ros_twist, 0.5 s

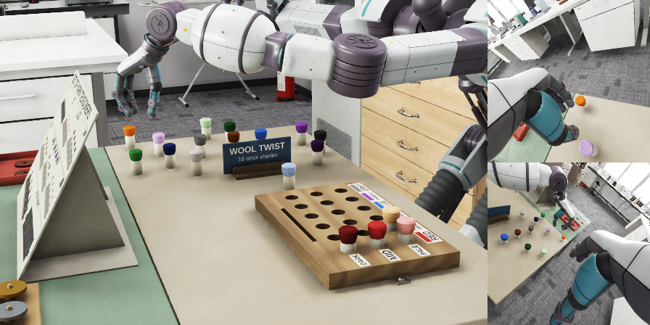R 470 -364 1157, 0 0 -100, 100 0 0, 119, tips 21 -14 152, 30 130 154, 6 130 155. L 876 -276 966, -1 0 -100, -48 88 0, 39, tips 21 -28 154, 34 -88 155, 9 -88 155. Base. Camera 1621 1328 1366, -52 -80 -30, -83 55 -4

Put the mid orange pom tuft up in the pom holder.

right_twist: {linear: {x: 0.000, y: 0.000, z: 0.000}, angular: {x: 0.00, y: 0.00, z: 0.00}}
right_gripper: {position: 0.119}
right_thumb: {thumb_x: 0.000, thumb_y: 0.000, thumb_z: 0.000}
right_index: {index_x: 0.000, index_y: 0.000, index_z: 0.000}
right_middle: {middle_x: 0.000, middle_y: 0.000, middle_z: 0.000}
left_twist: {linear: {x: 0.013, y: -0.116, z: -0.051}, angular: {x: 0.00, y: 0.00, z: 0.00}}
left_gripper: {position: 0.039}
left_thumb: {thumb_x: 0.000, thumb_y: 0.000, thumb_z: 0.000}
left_index: {index_x: 0.000, index_y: 0.000, index_z: 0.000}
left_middle: {middle_x: 0.000, middle_y: 0.000, middle_z: 0.000}
cmd_vel: {linear: {x: 0.000, y: 0.000}, angular: {z: 0.000}}
